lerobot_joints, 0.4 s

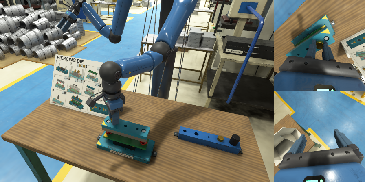R joints 59 9 132 32 -103 152, 404 -530 353, 70 -16 -70, -23 -97 0, 94. L joints 1 35 65 0 -101 157, 638 226 159, 0 0 -100, -38 -93 0, 24. Torso joints 832. Base. Camera 960 608 650, -63 -52 -57, -65 76 3
{"right_j1.pos": 59.1, "right_j2.pos": 9.5, "right_j3.pos": 131.6, "right_j4.pos": 32.2, "right_j5.pos": -103.2, "right_j6.pos": 152.4, "right_grip.pos": 100, "left_j1.pos": 1.1, "left_j2.pos": 35.3, "left_j3.pos": 65.2, "left_j4.pos": -0.1, "left_j5.pos": -100.5, "left_j6.pos": 156.7, "left_grip.pos": 26, "t1.pos": 832.1, "forward.pos": 0.0, "left.pos": 0.0, "turn_left.pos": 0.0}

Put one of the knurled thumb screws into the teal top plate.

{"right_j1.pos": 58.9, "right_j2.pos": 9.5, "right_j3.pos": 131.6, "right_j4.pos": 32.0, "right_j5.pos": -103.1, "right_j6.pos": 152.5, "right_grip.pos": 100, "left_j1.pos": 1.1, "left_j2.pos": 35.4, "left_j3.pos": 64.1, "left_j4.pos": -0.1, "left_j5.pos": -99.5, "left_j6.pos": 156.7, "left_grip.pos": 0, "t1.pos": 832.1, "forward.pos": 0.0, "left.pos": 0.0, "turn_left.pos": 0.0}
